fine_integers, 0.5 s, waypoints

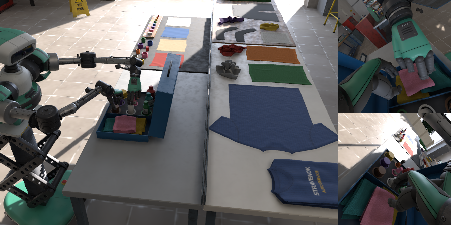R 520 138 960, 16 5 -99, 2 100 5, 30, tips 15 24 124, 24 69 125, 6 69 125, -10 40 66, -21 39 59. L 604 164 980, -9 -5 -99, -15 99 -4, 30, tips 15 -24 124, 23 -69 126, 7 -70 126, -10 -40 66, -21 -39 60. Base. Camera 1016 -1335 2002, -10 81 -58, 99 13 0
52036,13814,95965,384,29823,732,2962,1502,2446,12422,2397,6895,12515,619,6921,12512,-957,4042,6593,-2095,3926,5928,60368,16429,98000,2261,-30359,707,2998,1511,-2441,12430,2340,-6926,12563,655,-6951,12566,-982,-4001,6623,-2097,-3867,5972,0,0,0

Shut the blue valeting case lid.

47681,6460,100367,1699,30282,2678,2986,1523,2469,12444,2402,6901,12513,616,6908,12520,-960,4054,6586,-2072,3923,5934,60635,20583,108628,11085,-29633,2503,3014,1503,-2355,12497,2343,-6920,12565,667,-7017,12557,-989,-4011,6598,-2069,-3859,5978,-4,6,0
